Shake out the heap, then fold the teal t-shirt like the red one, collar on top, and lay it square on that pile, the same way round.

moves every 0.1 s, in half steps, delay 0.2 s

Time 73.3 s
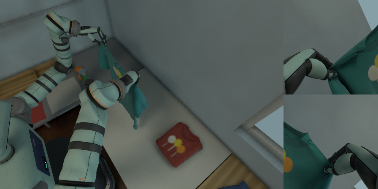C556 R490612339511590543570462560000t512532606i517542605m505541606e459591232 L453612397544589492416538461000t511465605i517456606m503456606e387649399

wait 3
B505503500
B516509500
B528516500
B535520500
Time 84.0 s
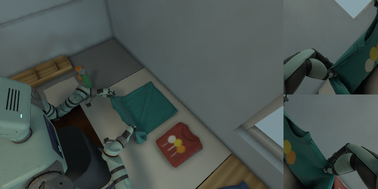C556 R481713331532583545553445564000t512532606i517542605m505541606e482689226 L445713388555583511419555479000t511465605i517456606m503456606e342729364

R466536479495506503500e477530494 L466536478497496505500e457494467
R466536479495506503500 L466534478499494506500e456492471
R466534479495504505500 L464536477498494508500e456490477
R464534479495504505500 L464536479498496508500
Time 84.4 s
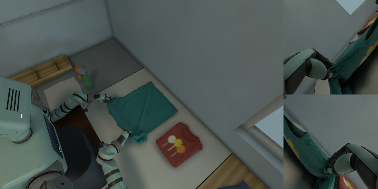C556 R474722326531586541557449564000t512532606i517542605m505541606e477697225 L438721383550586511418551475000t511465605i517456606m503456606e332728356

R464534477495506505500 L464532479497494505500
R462532477496508507500 L462530477495492505500
R460528476500510508500 L460528476493492504500e459482464
R459526474500510508500 L461526474493490504500e457478473
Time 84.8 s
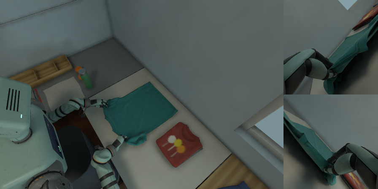C556 R466730321529588536562454563000t512532606i517542605m505541606e470704222 L430730379545588512417547470000t511465605i517456606m503456606e323726347

R459526474500510510500 L460526476491490504500e458476467
R462524477500510508500 L462524477491490504500e462476468
R477512486499506504500 L475514484
hold
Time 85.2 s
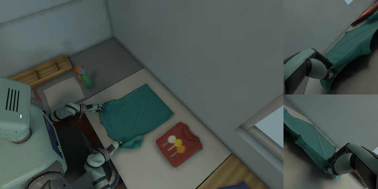C556 R458735316526590534569458559000t512532606i517542605m505541606e463709220 L422735374542590510418543463000t511465605i517456606m503456606e315722342

R498498500
hold
hold
hold
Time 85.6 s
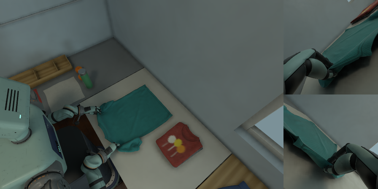C556 R456737314525591533571459557000t512532606i517542605m505541606e460711219 L419737372541591509418541460000t511465605i517456606m503456606e312720339

R500498500
hold
hold
hold
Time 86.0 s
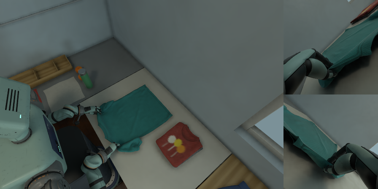C556 R456738315525591533571459557000t512532606i517542605m505541606e460710219 L419737372541591509418541460000t511465605i517456606m503456606e312720339

R500496500t502517494i500491497m499497498 L500496502t503485494i499509496m501504497
R500494500t501500499i501508502m498512501 L500494502t502503499i500494500m500490500
Rt500480500i500523502m499524501 Lt502524501i500480501m500478500
Rt500473499i500529500m500527500 Lt502531500i501473500m500475500
Rt500475499i499522499m500523499 Lt501528500i500475499
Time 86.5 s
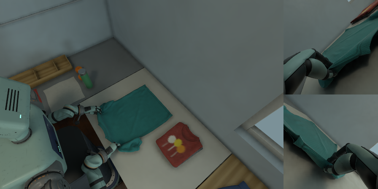C556 R456737315525591533571459557002t513532605i518545606m503546606e460710219 L419737372541591509418541460001t512466604i517453606m503451606e313720340

Ri500514498 Lt500514499i500486498m501488499
Li500495499
hold
Lm500499500
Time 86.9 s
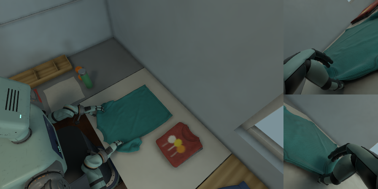C556 R456737315525591533571459557053t513506605i518571606m503572606e460710219 L419737372541591509418541460054t513494605i518427606m503429606e313720340

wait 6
L500498500
hold
hold
hold
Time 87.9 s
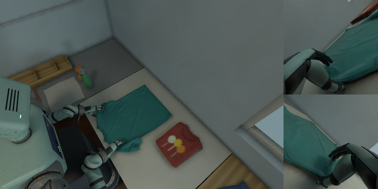C556 R456737315525591533571459557057t513504604i518574605m503574606e460710219 L420737372541591509418541460057t513496605i518426605m504426605e313720340

R498490500e480506491 L498492500
R498476500e430514475 L498478500e501486494
R498462500502502499500e392508470 L499462498e502472492
R497450497e380498477 L497450497e503462495
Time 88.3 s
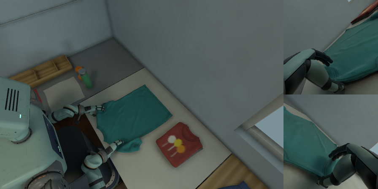C556 R456735315525591533571459557058t513504604i518574605m503574606e454712216 L420735372541591509418541460057t513496605i518426605m504426605e313719339

R499444498e381492490 L496444499e505462497
R500450500e395486500 L498448501e504464499
R500456500e410480505 L500456500e502464499
R500460500500500500500e415478511 L502462500e500464498
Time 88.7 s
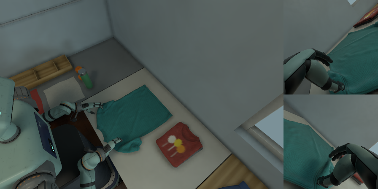C556 R456724315526590534571459557058t513504604i518574605m503574606e429710214 L419724372541591509418541460057t513496605i518426605m504426605e314711339

R500466500e412476516 L500466500e500464498
R500478500e413474518 L500478500e499464498
Re434488517
R498500500
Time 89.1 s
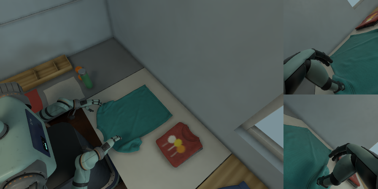C556 R456717315525591534571459557058t513504604i518574605m503574606e410705217 L419717372541591509418541460057t513496605i518426605m504426605e314703338

R500500500
hold
hold
R511494498496486501500t500506500i500496500m500496500 L502492507499508504500t500496500i500504500m500504500
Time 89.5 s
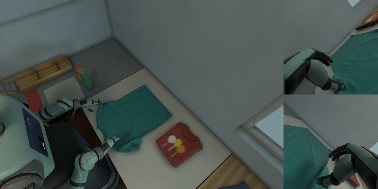C556 R456717315526591534571459557058t513504604i518574605m503574606e406705218 L419717372541591509418541460057t513496605i518426605m504426605e314702338

R521490499491472502500m500495500 L506490516500518508500
R527488500489468504500i500496500m500495500 L510490519500524510500t500499500i500501500m500501500
R529488501489466504500t500504500m500499500 L512490519500524510500t500493500i500504500m500502500
R527488500491466504500t500509499i500494499m500497499 L510488519500522510500t500499500i500501500m500501500
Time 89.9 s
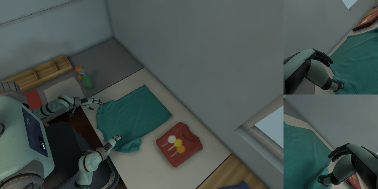C556 R459716314519593532561463570048t513509604i518570605m503570606e421703214 L420716374537593504412537469051t513493605i518429605m504429605e315703351

R525488500491468504500t500502500i500499500m500499500 L508488518500522510500t500493500i500505500m500503500
R523488499489468504500t500498500 L508488516502522511500t500501500i500499500m500501500
R525488500491466504500 L508488516500522510500i500499500
R525490498491466504500 L508490518500522510500
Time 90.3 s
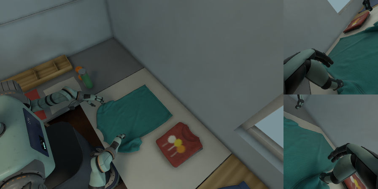C556 R465714314509595528542471586043t513513604i518568605m503568605e443694210 L423714378530595499406529485044t513488605i518432605m504431605e318701369

R525492498491468504500 L508490518500522508500
R523492499491468504500 L506490516500524508500
R523494499491466504500 L505490515500524510500
R523498497491466502500 L505492515500522508500
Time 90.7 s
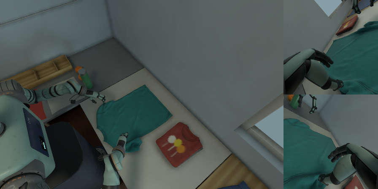C556 R470713314501597523523477595045t513510604i518569605m503568606e457683209 L424713382523597495403523500048t513491605i518430605m504431605e321696381

R519500496492468500500 L503494515501520506500
R517504496492468498500 L501496513502520507500
R517508496495466497500 L502498511505522505500
R517508496497466497500 L500500508503522503500e516486520
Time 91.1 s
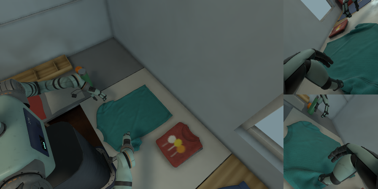C556 R475714314495599515495485599046t513510604i518569605m503568606e471669212 L425712386515599493403516518048t513491605i518430605m504431605e325688395

R515510495497466497500 L500500510503522503500e514488518
R514514495497466495500 L500500510503522505500
R514514495495466495500 L500502510505520505500
R515514497495466497500 L498502510505520503500
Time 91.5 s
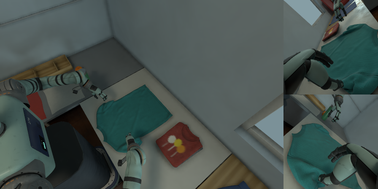C556 R479717313495599511469487594046t513510604i518569605m503568606e474667216 L425713388511599493407512535048t513491605i518430605m504431605e328685400

R515514497497466497500 L498502510503522503500
R514514495497466495500 L500502510503522505500
R514514493495468495500 L500502508503520505500
R514516495495468495500 L498502508505520503500
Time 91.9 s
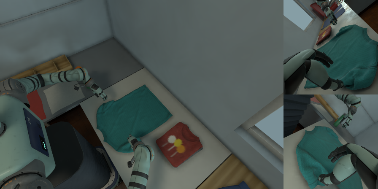C556 R482721312495600507445491583046t513510604i518569605m503568606e477668223 L425714390507600495414508550048t513491605i518430605m504431605e332682404

R515516495495466495500 L498502510505522503500
R515516495495466495500 L498502510503522505500
R515516495495468495500 L498502510503520505500
R514514495495468495500 L500502510505520503500
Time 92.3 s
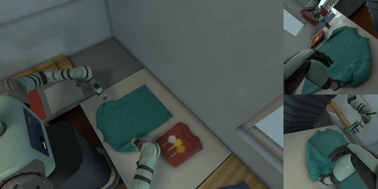C556 R486726311497600503425496566046t513510604i518569605m503568606e479669231 L425716393503600497423504564048t513491605i518430605m504431605e336679407

R512512495497468495500 L500502508503520503500
R507508496497480497500 L497500503501512502500
hold
L499496498
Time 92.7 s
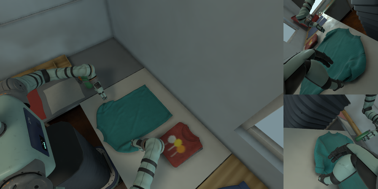C556 R489729310499600500413500549046t513510604i518569605m503568606e480669238 L425717395500600499432501573048t513491605i518430605m504431605e339678409

hold
hold
hold
R498510500
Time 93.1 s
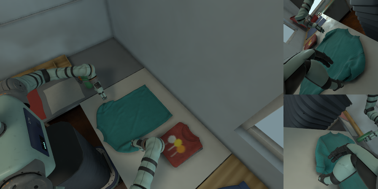C556 R489729310500600499413500549046t513510604i518569605m503568606e480669238 L425716395500600500432500573048t513491605i518430605m504431605e339678409

R496522499
R497526497
R497526497
R497526497
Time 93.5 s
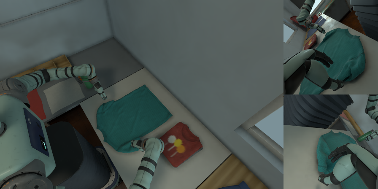C556 R489733310500600499413500549046t513510604i518569605m503568606e479671239 L425717395500600499432500573048t513491605i518430605m504431605e339678409

R497526497
R497526497
R496524499
R496514499
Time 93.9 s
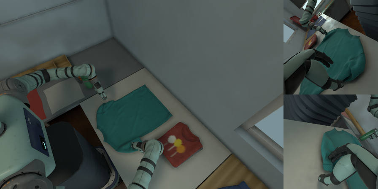C556 R488740309499600499413500549046t513510604i518569605m503568606e477674240 L425717395500600499432500573048t513491605i518430605m504431605e339678409

hold
hold
hold
Rt500505500i500495500m500495500
hold
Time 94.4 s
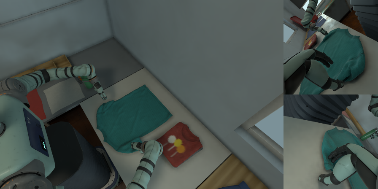C556 R488741310499600500413499549044t513510604i518567605m503567605e477675241 L425717395500600499432500573048t513491605i518430605m504431605e339678409

Rt500505500m500495500
Rt500504500i500495500m500495500
Rt500504500m500495500
Ri500495500m500495500
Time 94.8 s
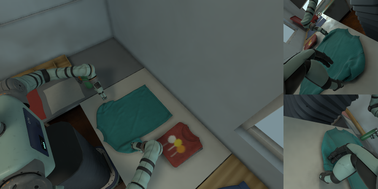C556 R488741310499600500413499549036t513515604i518564605m503563605e477675241 L425717395500600499432501573048t513491605i518430605m504431605e339678409

Rt500503500i500495500m500495500
Rt500503500m500495500
Rt500504500i500496500m500495500
Ri500496500m500495500
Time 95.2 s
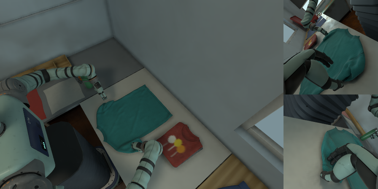C556 R488741310499600500413499549028t513519604i518561605m503558605e477675241 L425717395500600499432501573048t513491605i518430605m504431605e339678409

Rt500504500i500496500m500495500
Rt500504500i500496500m500495500
Rt500504500i500496500m500495500
Rt500504500i500496500m500495500
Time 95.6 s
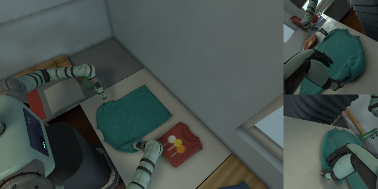C556 R488741310499600500413499549019t513523604i518556605m503553605e477675241 L425717395500600499432501573048t513491605i518430605m504431605e339678409

Rt500504500m500495500
Rt500504500i500497501m500495500
Rt500504500i500497501m500495500
Rt500504500i500496500m500494500
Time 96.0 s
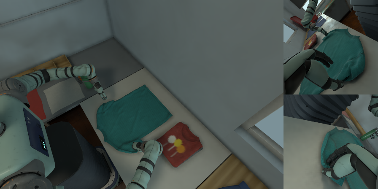C556 R488741310499600500413499549010t513527604i518552605m503548605e477675241 L425717395500600499432501573048t513491605i518430605m504431605e339678409

Rt499505500i500494500m500494500
Rt499505500i500494500m500494500
Rt500506500i500498500m500494499
Rt500507499i500501499
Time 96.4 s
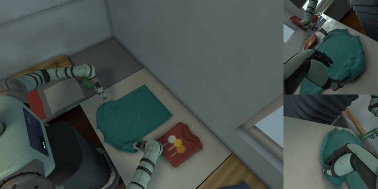C556 R488741310499600500413500549002t513530605i518548606m503542606e477675241 L425717395500600499432501573048t513491605i518430605m504431605e339678409

Rt500508499m501497499
Rt500507498i500496499m501496498
Rt501512495i500491498m501494497
Rt501518492i499487496m501492496
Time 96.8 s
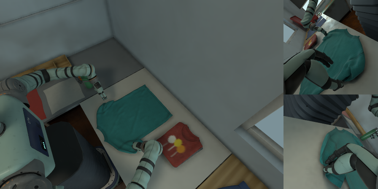C556 R488741310500600500413500549000t513532606i518549605m503541606e477675241 L425717395500600499432501573048t513491605i518430605m504431605e339678409

Rt501519492i499488496m501492496
hold
hold
R495482495501510502500
R489460495505520505500 L500498500
